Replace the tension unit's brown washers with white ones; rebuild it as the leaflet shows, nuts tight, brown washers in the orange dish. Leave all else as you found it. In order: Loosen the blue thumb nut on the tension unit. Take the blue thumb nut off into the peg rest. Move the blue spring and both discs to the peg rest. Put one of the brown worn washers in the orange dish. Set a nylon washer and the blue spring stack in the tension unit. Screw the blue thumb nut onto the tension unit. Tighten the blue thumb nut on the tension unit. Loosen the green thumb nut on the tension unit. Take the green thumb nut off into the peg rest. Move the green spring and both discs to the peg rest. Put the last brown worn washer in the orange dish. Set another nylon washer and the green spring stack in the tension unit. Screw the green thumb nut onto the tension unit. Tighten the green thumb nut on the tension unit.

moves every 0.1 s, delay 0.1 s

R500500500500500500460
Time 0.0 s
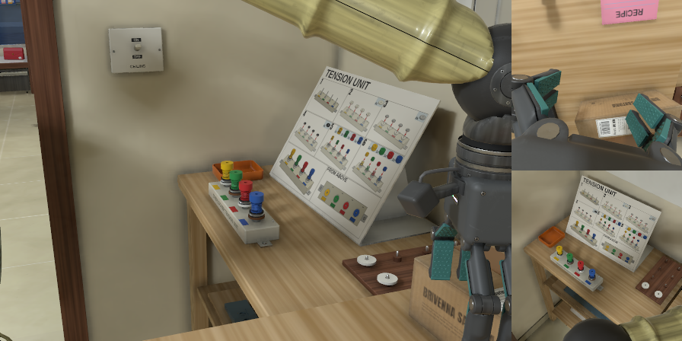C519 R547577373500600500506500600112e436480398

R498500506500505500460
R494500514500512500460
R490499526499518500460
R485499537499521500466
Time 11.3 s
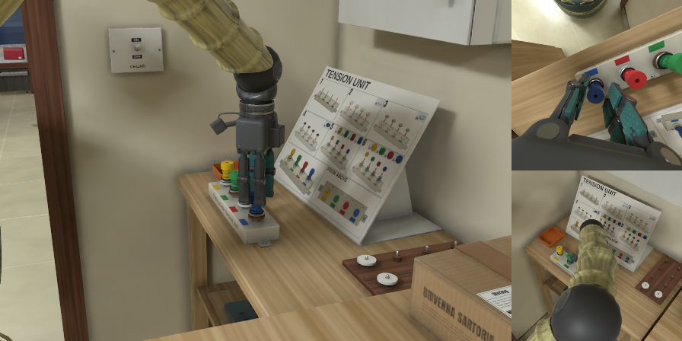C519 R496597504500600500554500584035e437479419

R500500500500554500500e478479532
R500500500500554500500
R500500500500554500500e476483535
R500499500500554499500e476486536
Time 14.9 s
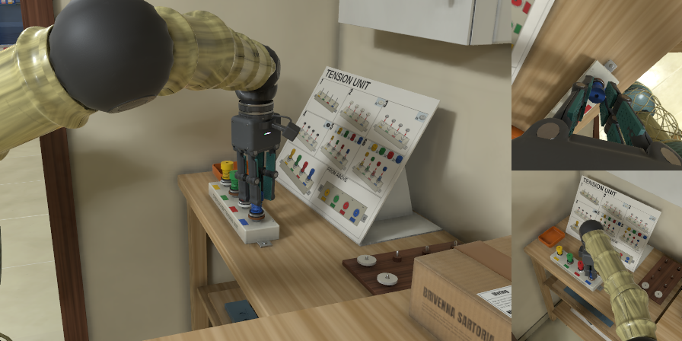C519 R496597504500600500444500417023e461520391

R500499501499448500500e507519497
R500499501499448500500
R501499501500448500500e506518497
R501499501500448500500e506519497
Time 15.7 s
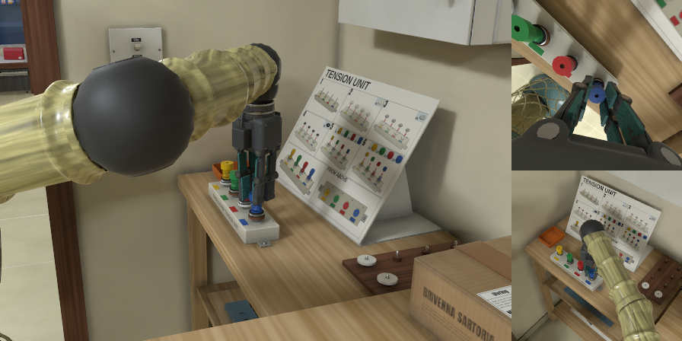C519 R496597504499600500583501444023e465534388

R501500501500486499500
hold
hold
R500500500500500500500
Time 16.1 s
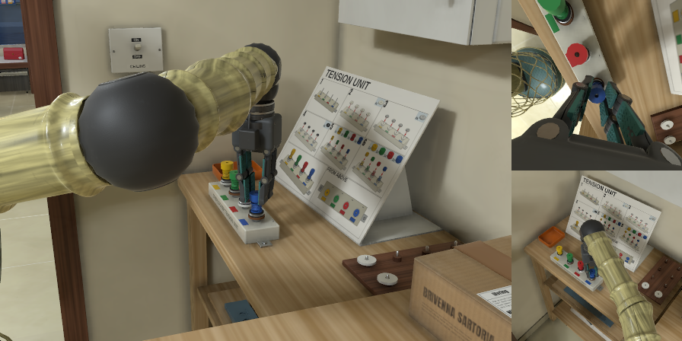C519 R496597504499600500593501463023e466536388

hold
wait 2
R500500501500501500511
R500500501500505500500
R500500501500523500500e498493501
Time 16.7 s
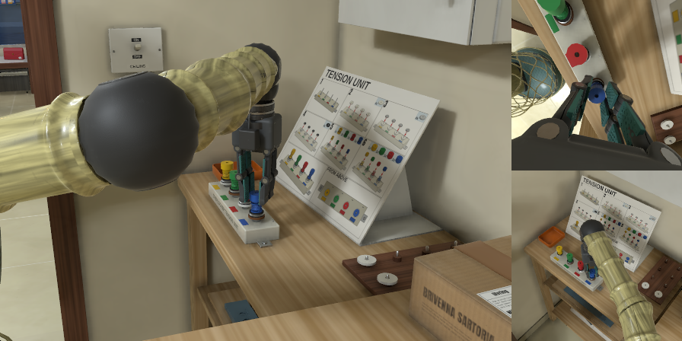C519 R496597504500600500592500461034e466536388

R500500500500542500500e497489501
R499499500500551500500e496486502
R499499500500552500500
R500499501500552500500e495484502
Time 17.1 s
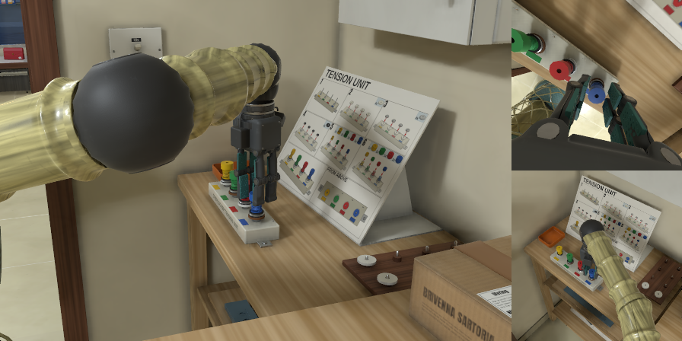C519 R496597504500600500536500407034e464529389

R500499500500552500500
R500500500501552500500e495485502
R500499500501552500500
R500500500500552500500e494483504
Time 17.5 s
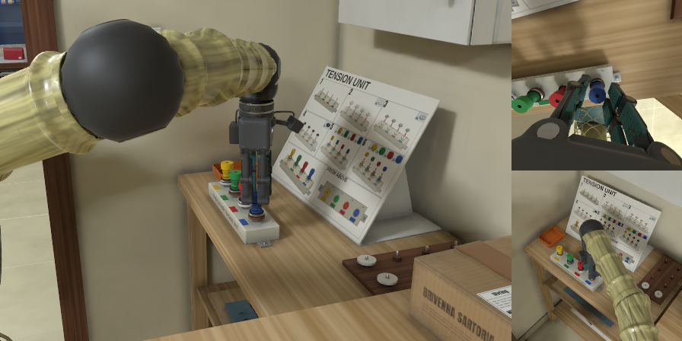C519 R496597504500600500468500405034e462522390

R500499500500552500500
R500500501500552500500e493482506
R500499500500552500500
R500500500501553500500e492481507
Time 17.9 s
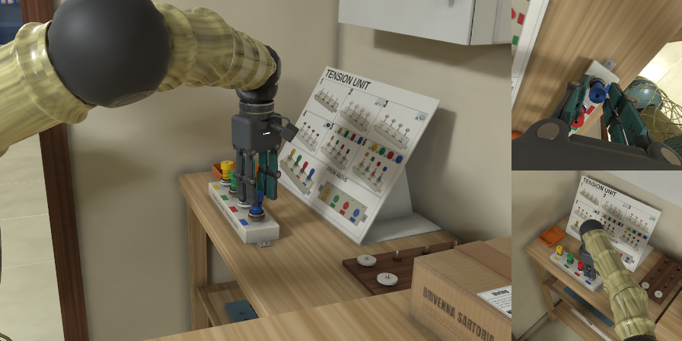C519 R496597504500600500406500465034e458514393

R500499501501554500500
R500499500500554500500e491479510
R499499500500554501500
R499500500500555501500e489477512
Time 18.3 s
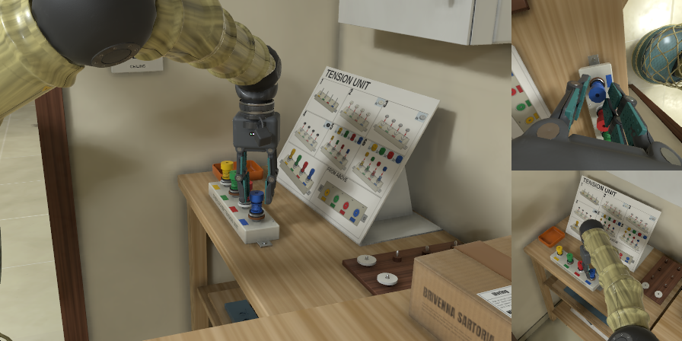C519 R496597505500600500407500536034e454504397

R500499500500555500500
R500500500500554500500e486475515
R500500501500554500500e486477516
R500500500500554500500
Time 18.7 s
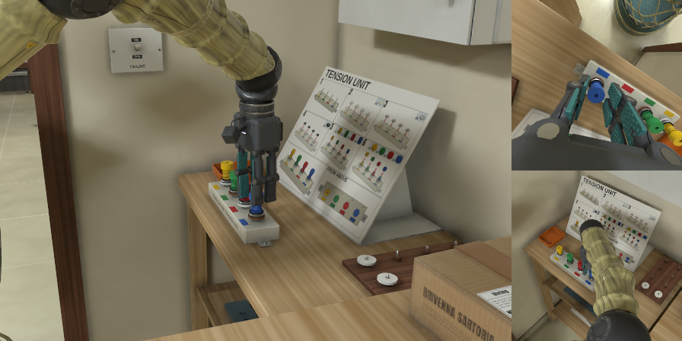C519 R496597505500600500474500596034e448494404

R500499500500554500500e483474521
R499499501500555500500e483476522
R500500500500555500500
R500500500500554500500e479476527
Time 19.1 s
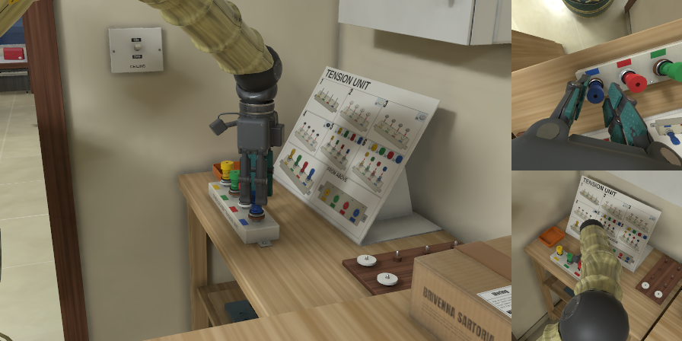C519 R496597504500600500545500590034e440482415

R500499500500554500500e479478528
R500499500500555500500e478479531
R500499500500554500500
R499500500500554500500e477482535
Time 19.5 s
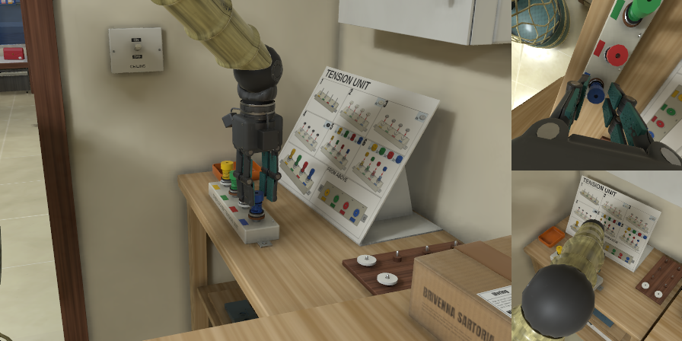C519 R496597505500600500596500528034e431473428

R499500500500555500500e477484536
R500500500499554500500e476487538
R500500500499554500500
R500500500500544499466e480493532
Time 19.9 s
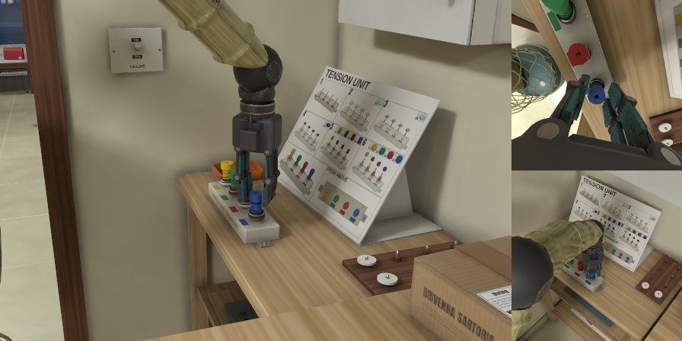C519 R496597505499600500585501448034e420467445

R500499500500522499500
hold
R500500500500498500500
R500500500500487500500
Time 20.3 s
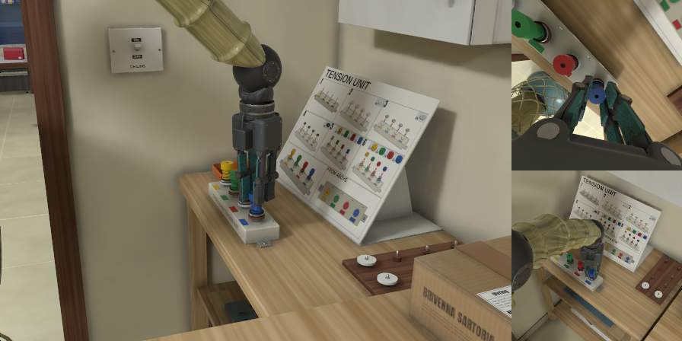C519 R496597504500600500574500433023e418466448

R500500500500467500500
R500500501500451500500e522509465
R500500501500446500500
R500499501500445501500e526515459
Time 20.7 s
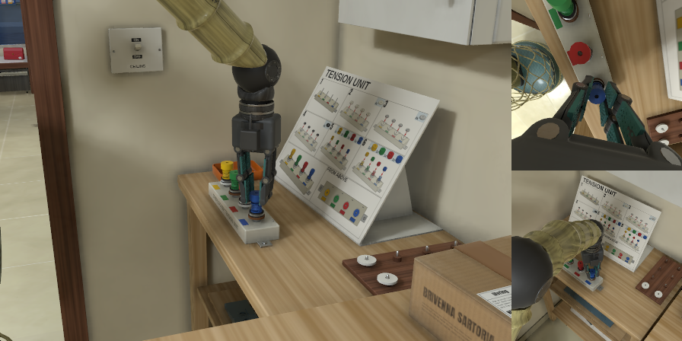C519 R496597504500600499599499489023e425469436

R500499501500445501500
R500499501501445501500e526521461
R500499501501445501500e527524461
R500499501501445501500
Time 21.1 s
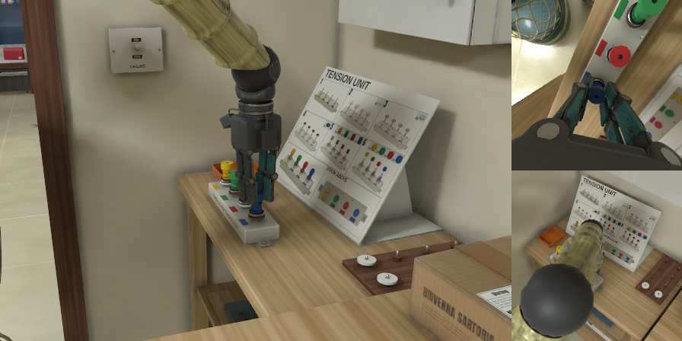C519 R496597504501600499568500574023e436477421

R500499501501445501500e524526468
R500499501500445501500e523529469
R501499501500445501500
R500499501500445500500e520528476
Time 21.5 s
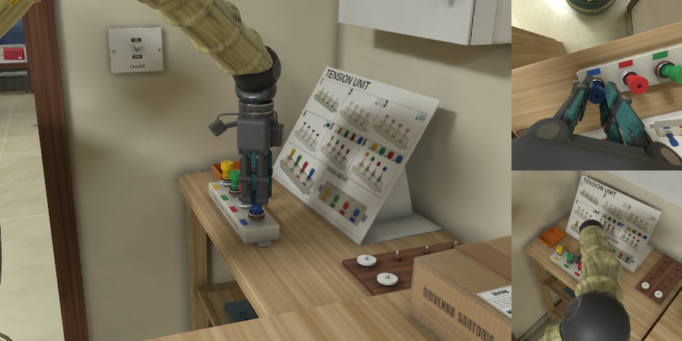C519 R496597504500600499501501600023e445488408

R500499501500445500500
R500499501500445500500e517527481
R500499501500446500500
R500499501500445501500e514527484
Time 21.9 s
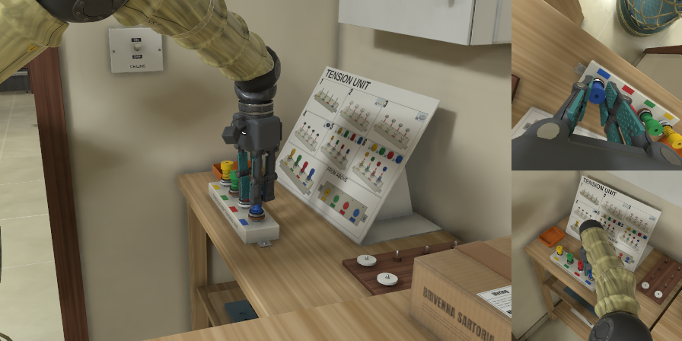C519 R496597504501600499428501569023e452499400

R500499501500445501500
R500499501500445500500e512526487
R500499501500445500500
R500499501500446500500e511525490
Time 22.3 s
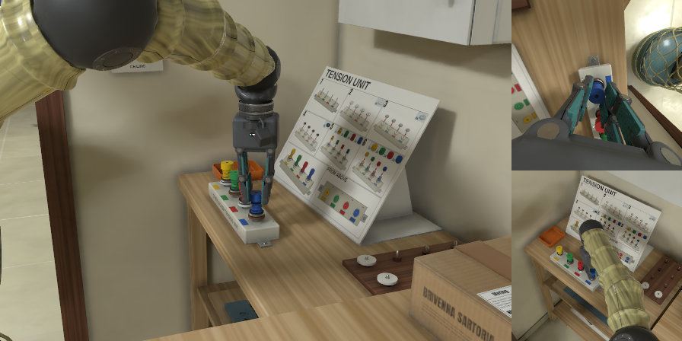C519 R496597504500600499400500492023e457510395

R500499501500447500500
R500499501500448500500e509522493
R500499501500448500500
R500499501500448500500e507519495
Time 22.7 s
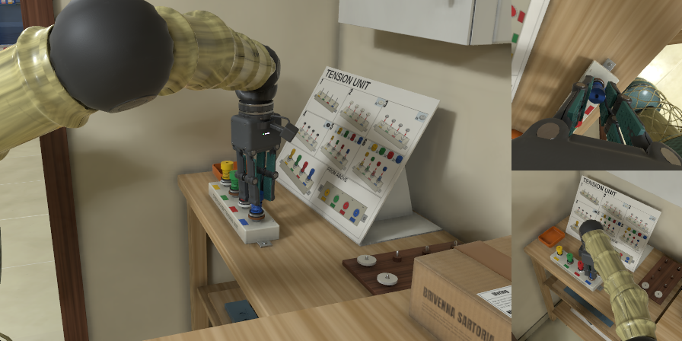C519 R496597504500600500436500423023e460519391

R500499501500448500500e507520495
R500499501500448500500e507520496
R500499501500448500500
R500499501499448500500e505515498
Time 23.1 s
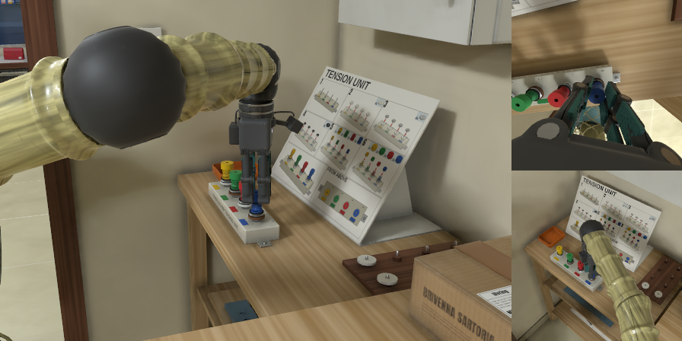C519 R496597504500600500509500400023e463527389

R500500501499448500500e506518498
R500500501500449500500
R500500501500448500500e504515499
R500500501500449499500e504516499
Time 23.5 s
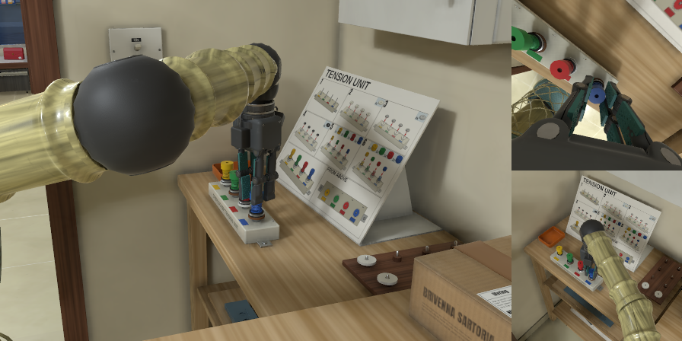C519 R496597504500600500583500444023e465534388

R500499500500466499500
R500497500500487500500
R500497501
hold
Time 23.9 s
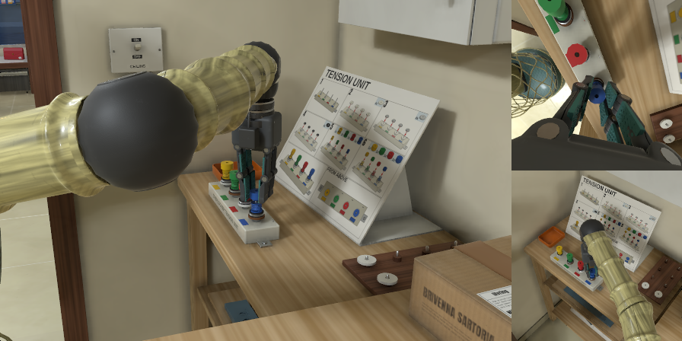C519 R496596504500600500593500463023e466536388

hold
R500492500
R501485499500503500500e498493500
R507483494500517500500e497492497
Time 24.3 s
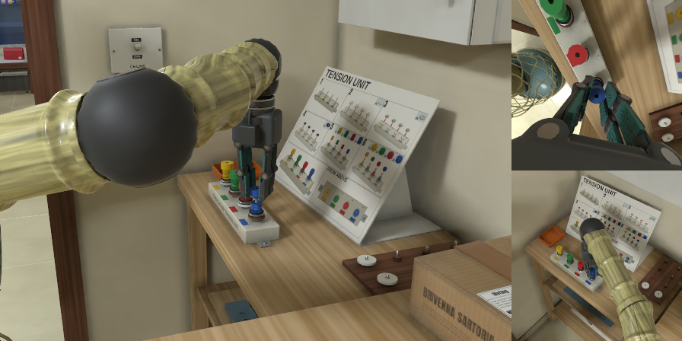C519 R496593504500600500592500461023e465534388

R514487489500534500500e495488495
R521493483500546500500e493486492
R526499479500552500500e493488491
R528503478500555500500e494491491
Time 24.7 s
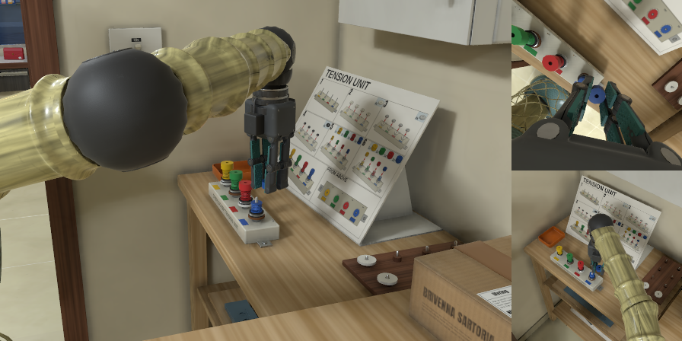C519 R506590496500600500541500409023e463529385

R528504478500556500500e495492493
R527506478500555500500e495492493
R527505478500555499500e495492494
R528505478500555499500e495492495
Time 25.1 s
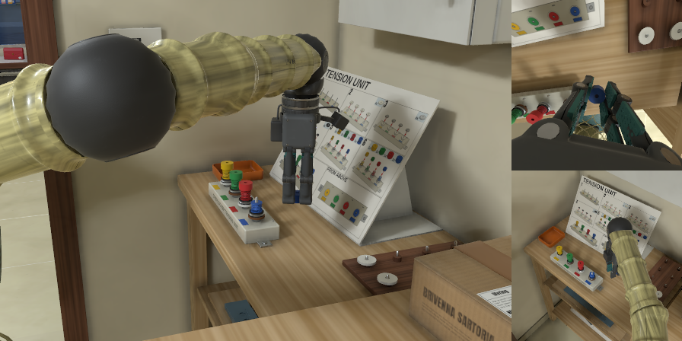C519 R517592488500600500469500405023e461526382

R528505478500555500500e496493497
R528505479500556500500e497493499
R528505480500556499500e498493502
R530505482500555499500e499494505
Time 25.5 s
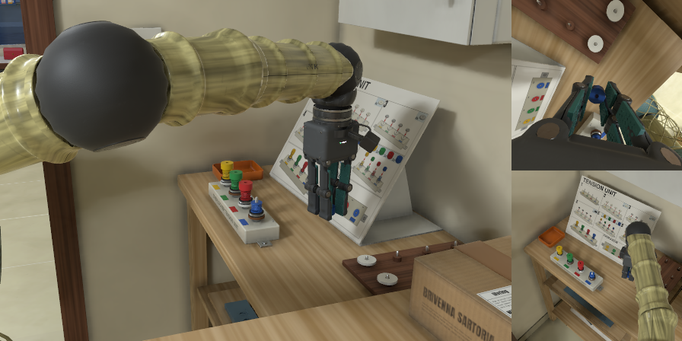C519 R531595477500600500405500470023e459523381

R531506484500555500500e501495509
R532506488500555500500e503496514
R533506492500556499500e505498518
R534506498500556499500e507499525
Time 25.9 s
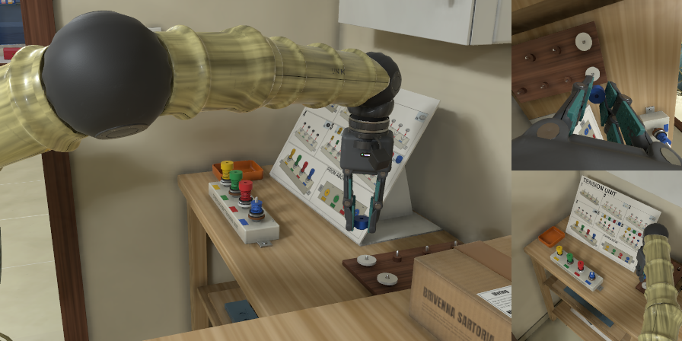C519 R543597472499600500409499542023e461522387

R533508503500554499500e508501529
R528513504499549499500e508503528
R521517504500541499500e508506522
R511516502500525499500e506507512
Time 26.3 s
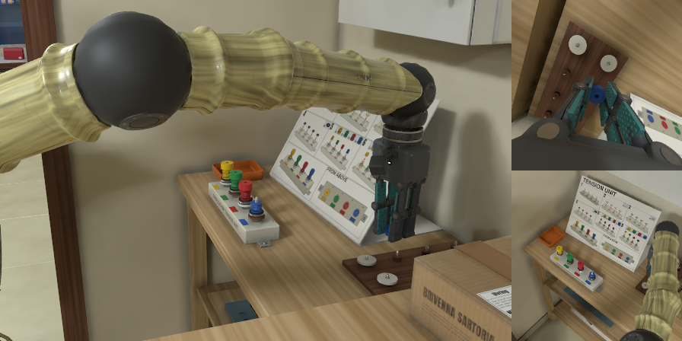C519 R556602473500600500461500592023e464523399

R503513501e503506503
R500507501e501503500
hold
hold
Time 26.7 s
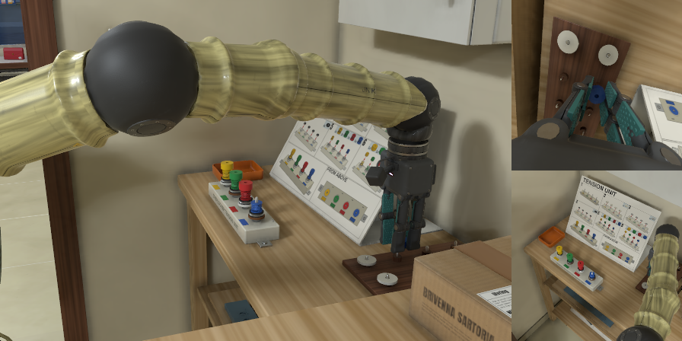C519 R557606474500600500468500595023e465525399

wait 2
R499501500
R498503500500500501500
R499504500
R500504500
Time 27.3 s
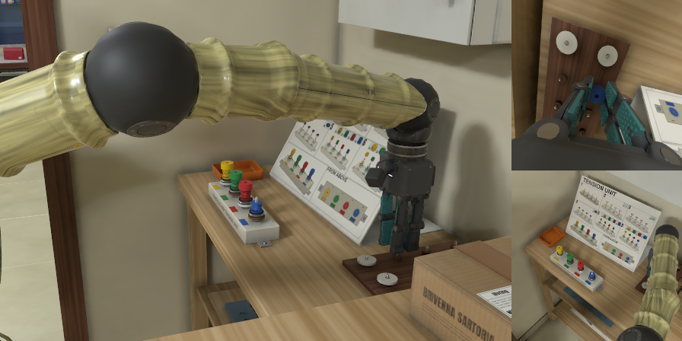C519 R556607474500600500468500595023e465526399

R500503500
R499503500
R499503500
R500503501
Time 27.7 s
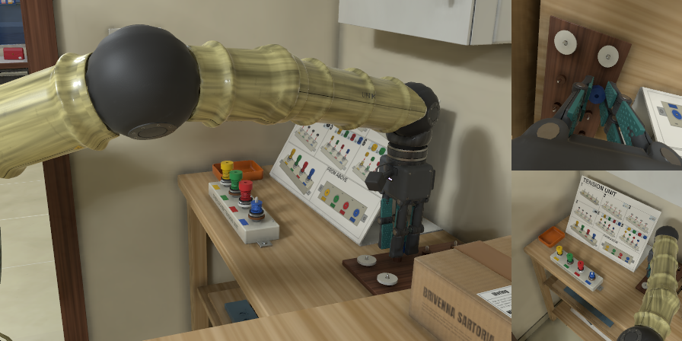C519 R556609473500600500468500595023e465526399

R500503501
R500503500
R500503500
R500502500
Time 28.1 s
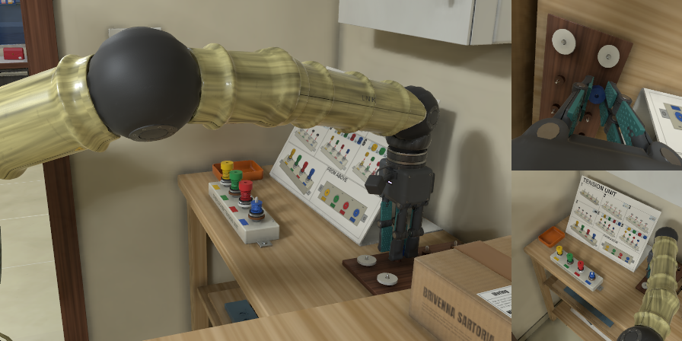C519 R556610474500600500468500595023e465527400

R500502501
hold
R500500500
hold
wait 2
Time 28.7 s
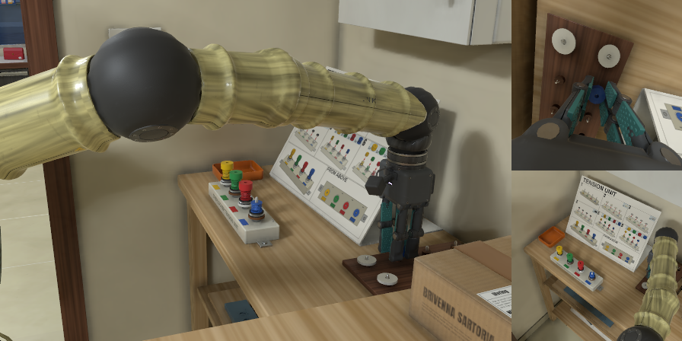C519 R556610474500600500468500595023e466527400

hold
hold
R499500501500500500516
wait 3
R500499500
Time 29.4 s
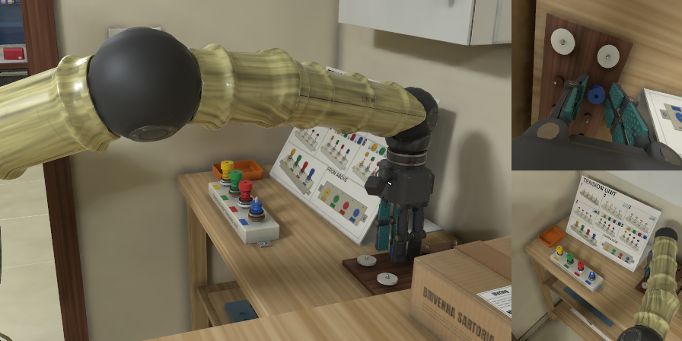C519 R556610474499600500468500595039e465527400

R500492500
R499483500
R495477499
R489475498
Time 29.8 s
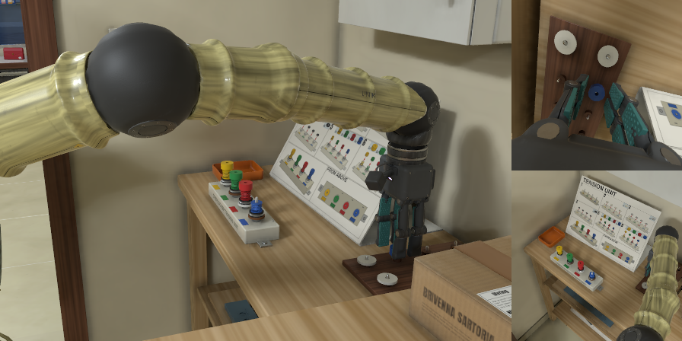C519 R556606474500600500468500595039e464523399

R476479497e488482481
R464484496
R456488501
R453488511e483477483
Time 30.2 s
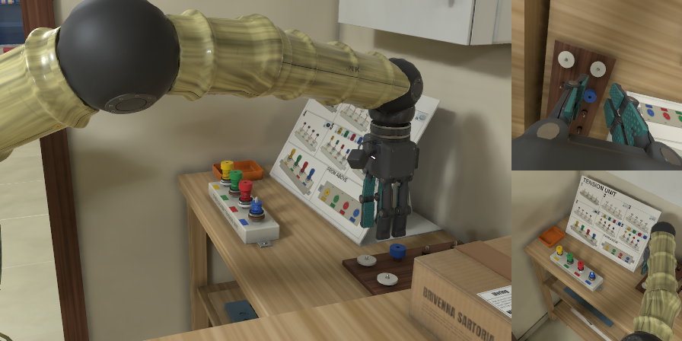C519 R544597472500600500468500595039e458513390

R453490520e487481491
R455491525e489482499
R458491530e491482506
R459490533e493483510
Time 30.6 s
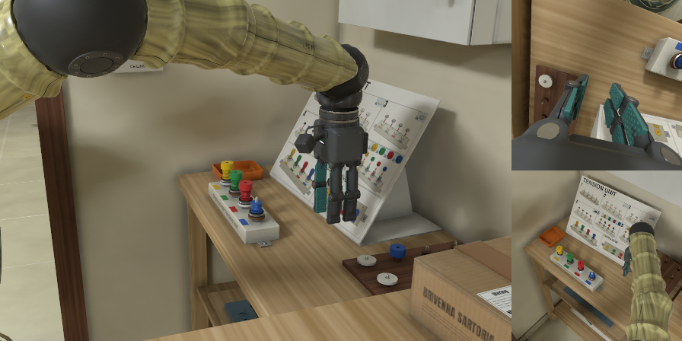C519 R524593481500600500468500595039e453505390

R459490533e493484512
R460491532e493485513
R463494531e494487514
R467496528501500500500e495488514
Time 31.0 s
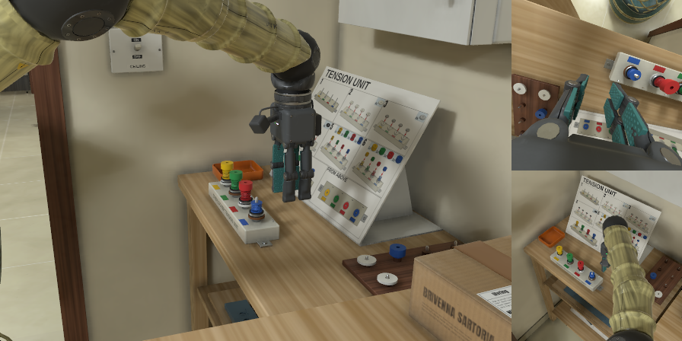C519 R507589495500600499468501595039e450498396

R473502522e498493512
R480507516e501497509
R489511509
R496511504
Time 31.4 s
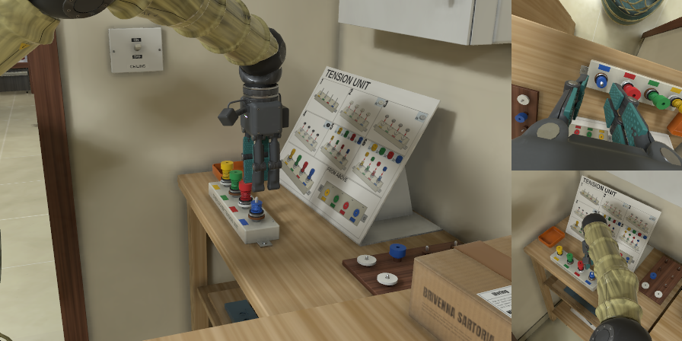C519 R496591504501600500468500595039e449496400

R499507501
hold
hold
R499508500
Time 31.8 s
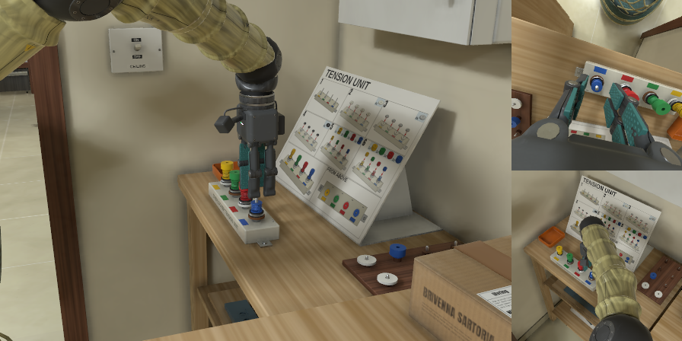C519 R496593504500600500468500595039e450496400

R499517500
R499522500e507510501
R499521500
R500517500
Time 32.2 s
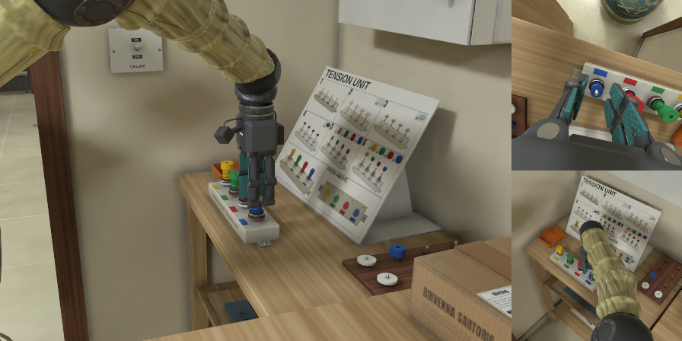C519 R495601504500600500468500595039e452500401

R500511500
R499506500
hold
hold
